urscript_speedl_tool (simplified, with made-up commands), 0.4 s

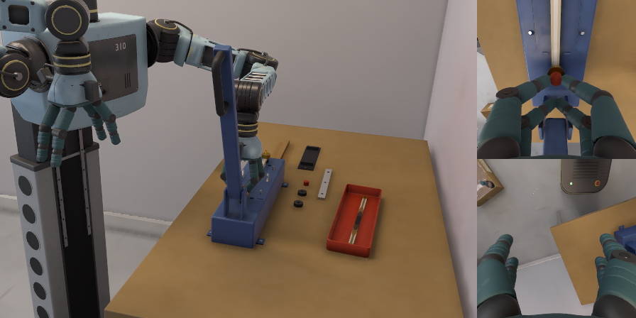R -270 336 854, 0 100 0, 57 0 82, 112, tips 19 -66 131, 19 66 131, -19 66 131, -19 -66 131. L 23 527 1091, -2 100 -7, 97 0 -26, 10, tips 19 12 131, 19 -14 131, -19 -7 130, -19 5 131. Base. Camera 640, 1 38 92, 100 -3 0

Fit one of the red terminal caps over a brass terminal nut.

right: speedl(in_tool([0.000, 0.000, 0.000, 0.00, 0.00, 0.00]), a=5)
right: rq_move(0)
right: set_thumb([0.000, 0.000, 0.000])
right: set_index([0.000, 0.000, 0.000])
right: set_middle([0.000, 0.000, 0.000])
right: set_ring([0.000, 0.000, 0.000])
left: speedl(in_tool([0.002, 0.001, 0.010, 0.00, 0.00, 0.00]), a=5)
left: rq_move(255)
left: set_thumb([0.000, -0.020, -0.011])
left: set_index([0.000, 0.028, -0.018])
left: set_middle([0.000, 0.027, -0.019])
left: set_ring([0.000, -0.025, -0.019])
set_base([0.000, 0.000, 0.000])
